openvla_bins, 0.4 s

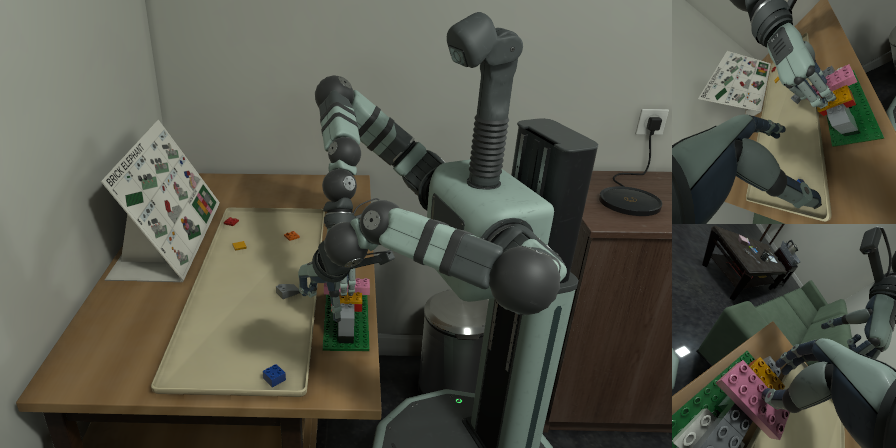R 22 123 1218, 1 88 48, 1 48 -88, 32, tips 13 19 105, 20 63 105, 5 63 105, -8 34 55. L -26 145 1096, 0 88 48, 55 40 -73, 81, tips 13 10 103, 20 -88 105, 5 -90 105, -8 -34 56. Base. Camera 1586, 0 -88 -48

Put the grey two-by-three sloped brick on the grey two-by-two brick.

120 112 133 129 131 129 108 127 125 128 128 128 128 128 128 128 128 128 128 128 128 128 128 128 128 255 128 128 128 128 128 128 128 128 128 128 128 128 128 128 128
